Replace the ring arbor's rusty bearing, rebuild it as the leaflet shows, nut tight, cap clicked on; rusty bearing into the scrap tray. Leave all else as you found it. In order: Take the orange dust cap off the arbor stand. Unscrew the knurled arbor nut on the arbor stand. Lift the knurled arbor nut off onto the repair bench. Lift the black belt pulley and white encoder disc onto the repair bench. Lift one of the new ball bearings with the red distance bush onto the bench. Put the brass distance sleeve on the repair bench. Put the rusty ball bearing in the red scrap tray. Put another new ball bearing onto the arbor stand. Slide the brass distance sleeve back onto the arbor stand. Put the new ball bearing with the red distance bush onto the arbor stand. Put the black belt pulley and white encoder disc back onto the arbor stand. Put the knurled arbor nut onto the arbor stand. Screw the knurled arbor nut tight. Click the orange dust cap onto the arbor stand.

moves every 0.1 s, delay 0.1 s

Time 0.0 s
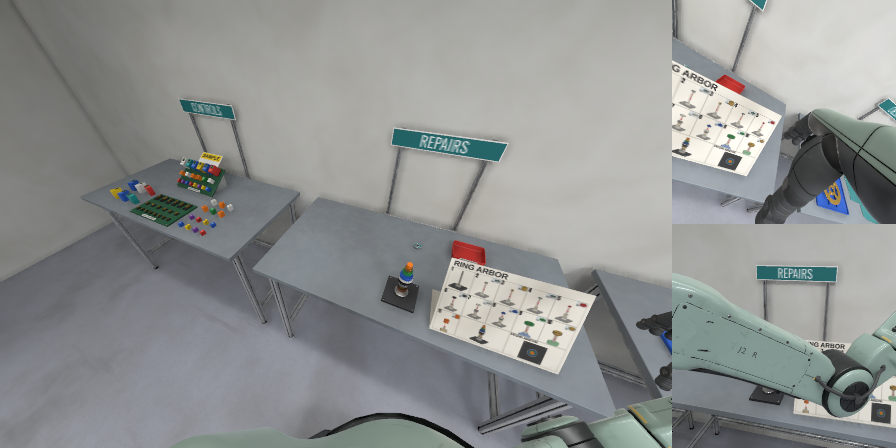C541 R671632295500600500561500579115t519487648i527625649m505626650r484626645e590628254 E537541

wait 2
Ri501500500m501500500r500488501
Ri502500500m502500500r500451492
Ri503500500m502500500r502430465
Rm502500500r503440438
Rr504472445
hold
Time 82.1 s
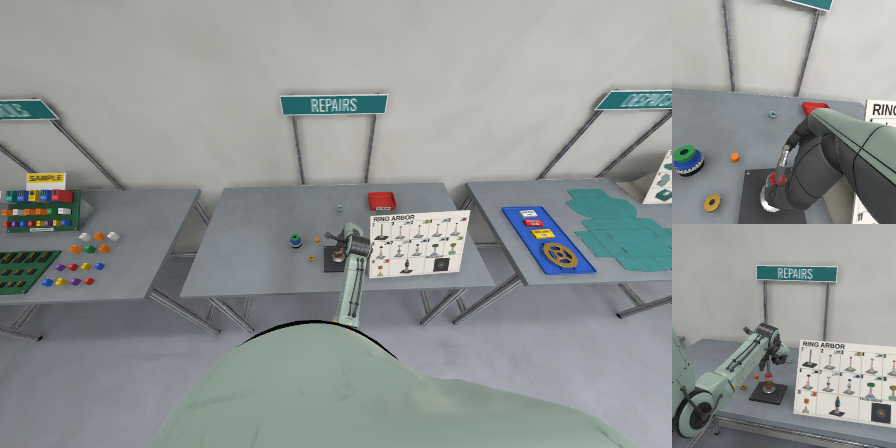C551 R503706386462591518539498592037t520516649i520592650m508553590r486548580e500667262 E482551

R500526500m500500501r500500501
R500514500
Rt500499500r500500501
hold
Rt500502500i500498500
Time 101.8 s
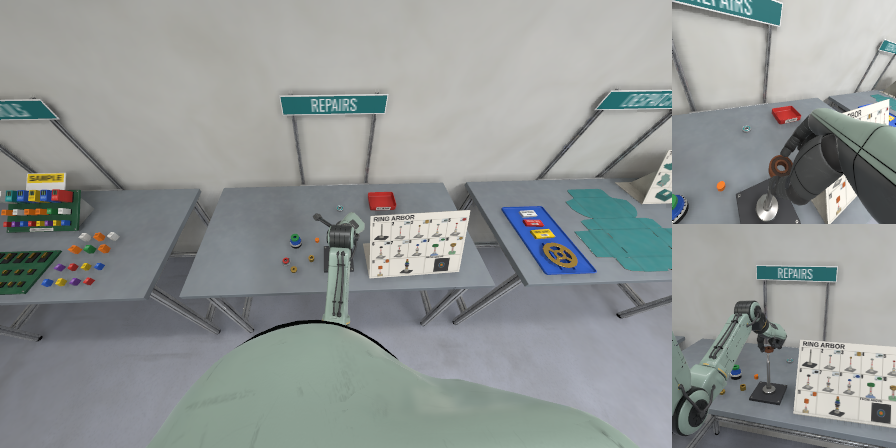C551 R507679381471591531568497573020t519529648i520583650m508554576r486552567e498667260 E482551

R531493466
R524497473
R516498483
R508499492
hold
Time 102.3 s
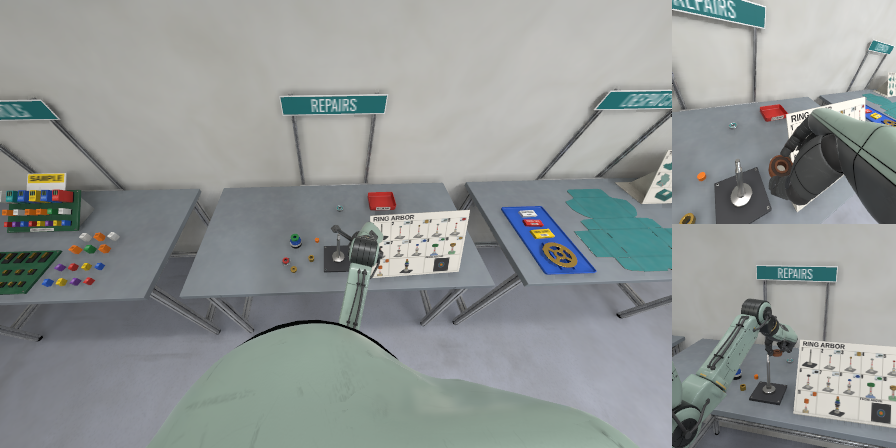C551 R519676368470590531568498573020t519529648i520583650m508554576r486552567e498668253 E482551

hold
hold
B502500500
B508500500
B517500500
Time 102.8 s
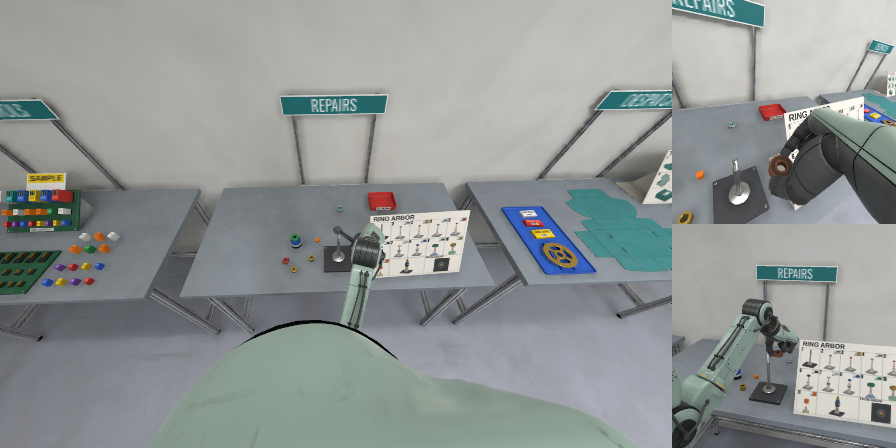C551 R519676368470591530568498573020t519529648i520583650m508554576r486552567e498668254 E482551

B526500500
B534500501
B542500501
B548500500
B553500500
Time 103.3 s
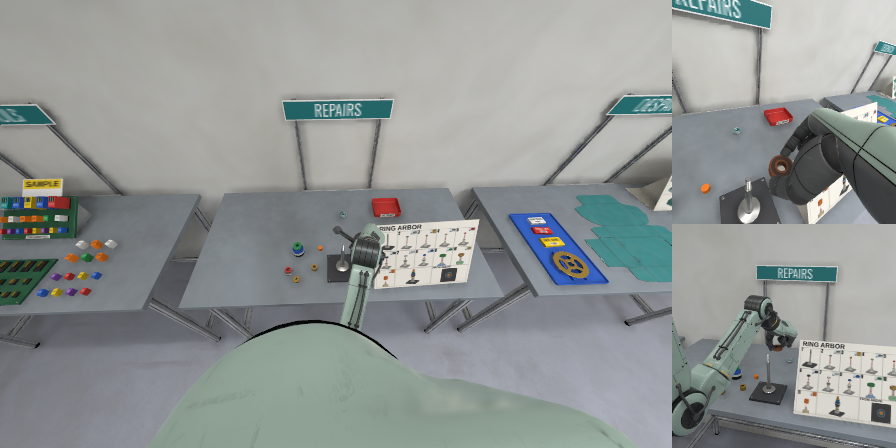C551 R519676368470591530568498573020t519529648i520583650m508554576r486552567e497668256 E482551

B557500501
B559500501
B561500501
B561500501
B559500501
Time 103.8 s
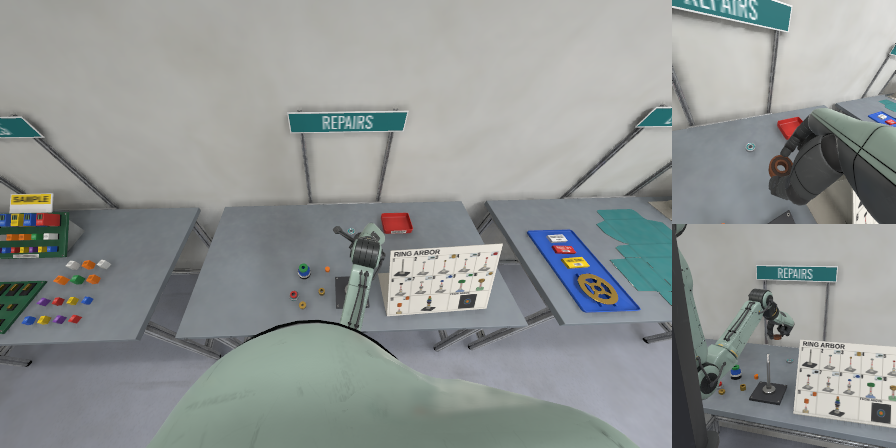C551 R519676367470591530568498573020t519529648i520583650m508554576r486552567e499668252 E482551

B556500501
B552500501
B546500501
B540500501
B533500500
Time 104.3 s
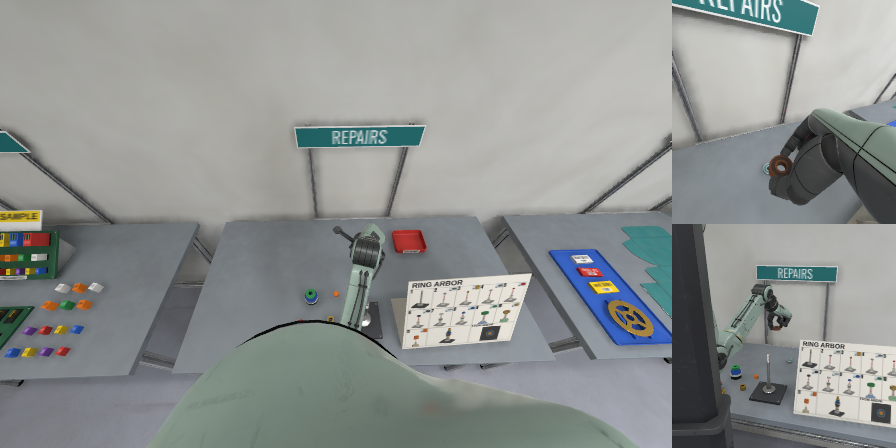C551 R520676367471591530568498573020t519529648i520583650m508554576r486552567e498668254 E482551

B524500500
B515500500
hold
hold
hold
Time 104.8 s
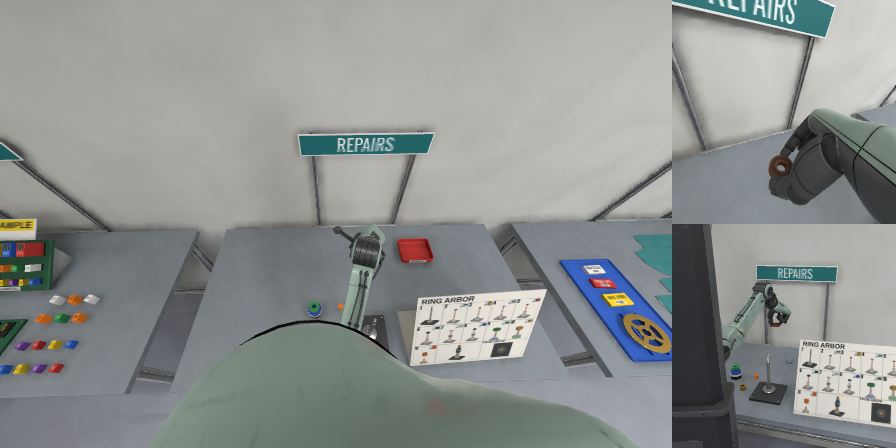C551 R520676367471591530568498573020t519529648i520583650m508554576r486552567e499668252 E482551

hold
hold
hold
hold
hold
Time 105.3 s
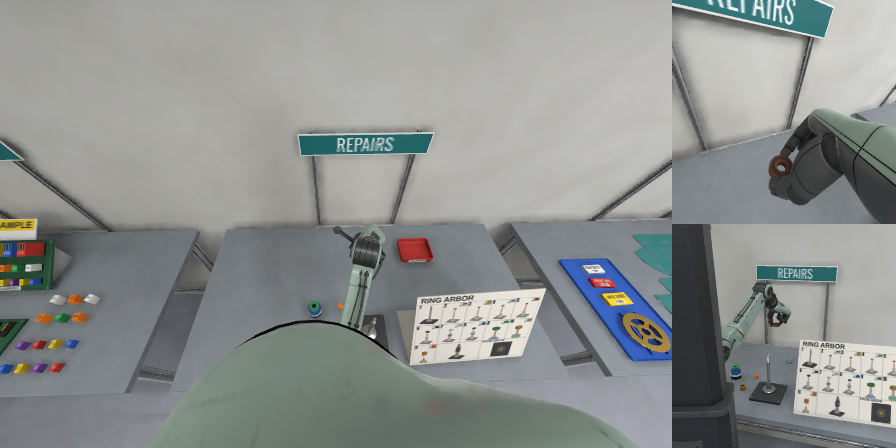C551 R520676367470591530568498573020t519529648i520583650m508554576r486552567e499668252 E482551

R512506503500502499500
R525514509499505499500
R535520514498507499500
R542523516498508498500
R544524516498508497500
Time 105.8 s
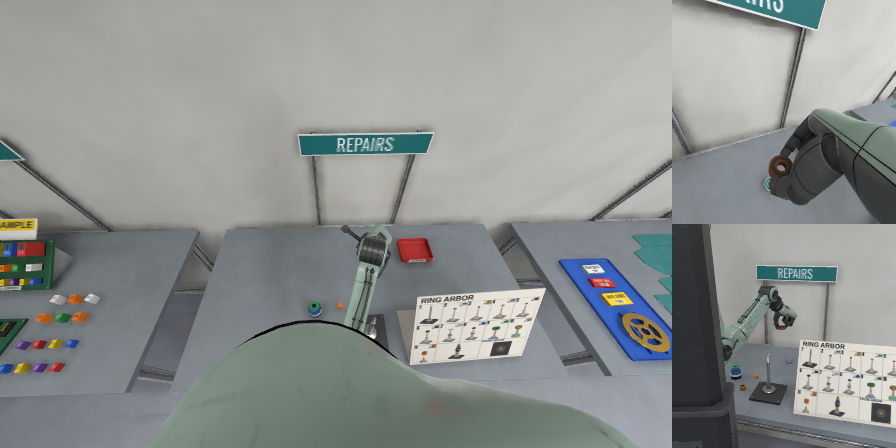C551 R534684373475592530575498567020t519529648i520583650m508554576r486552567e501667257 E482551

R544524515498508497500
R544524515498509498500
R544524516498509498500
R544525517497509497500
R544525517497509497500
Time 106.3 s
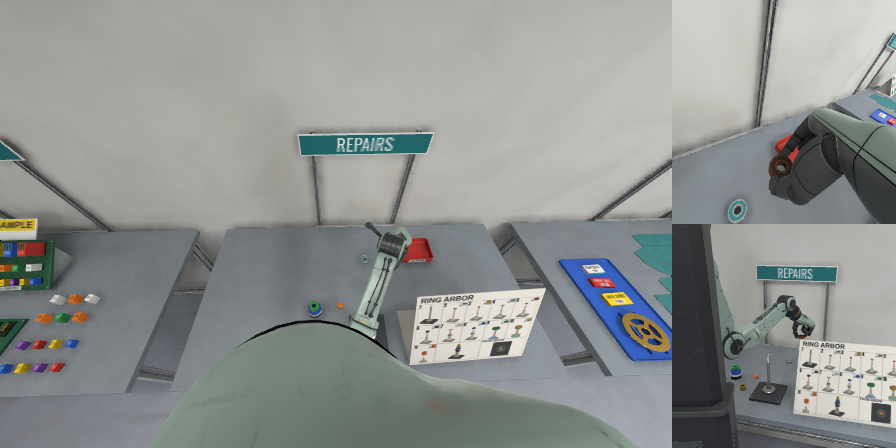C551 R556697381481594529583499556020t519529648i520583650m508554576r486552567e509664269 E482551

R544524516498509497500
R544523515498508498500
R541523515498508498500
R539524515498508498500
R534524513498507498500
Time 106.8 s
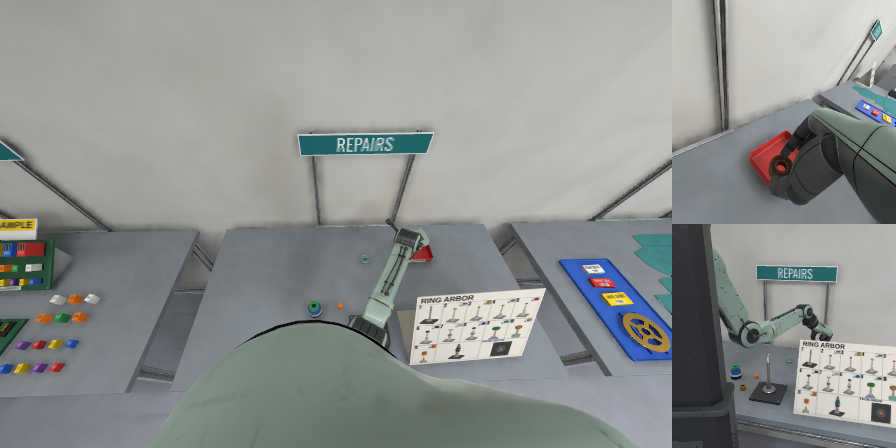C551 R582712390488596526591500542020t519529648i520583650m508554576r486552567e520656284 E482551

R529523511498506498500
R520521507499504498500
R511517504
R504510502500501499500
R501503501500501499500
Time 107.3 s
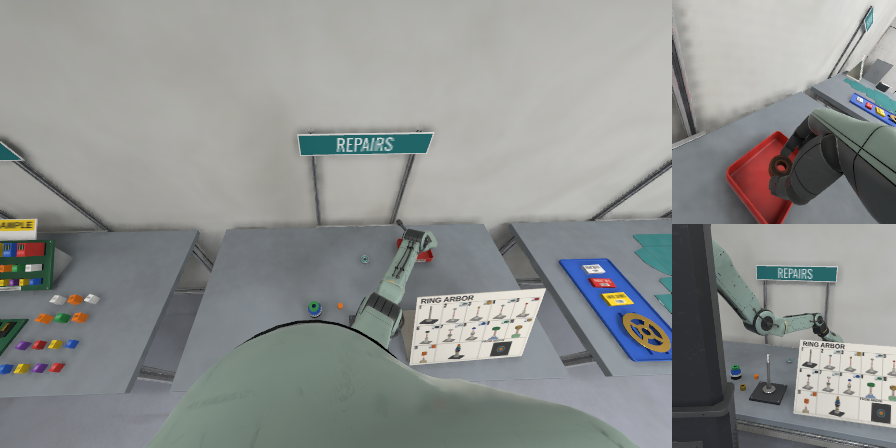C551 R592723394491597525593499536020t519529648i520583650m508554576r486552567e527649293 E482551

R499501500
hold
hold
hold
R500511499
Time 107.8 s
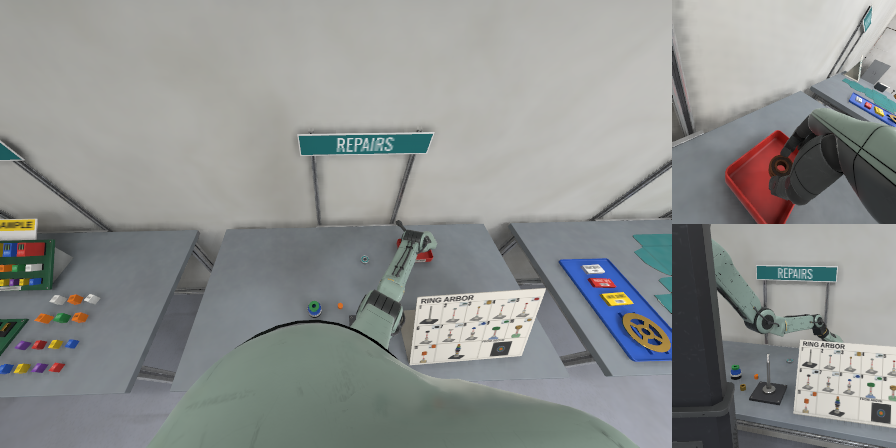C551 R592723394492597525593499536020t519529648i520583650m508554576r486552567e526649293 E482551

R500522499
R501525499
R501521500
R500514500
R499506500t501509498i501490498
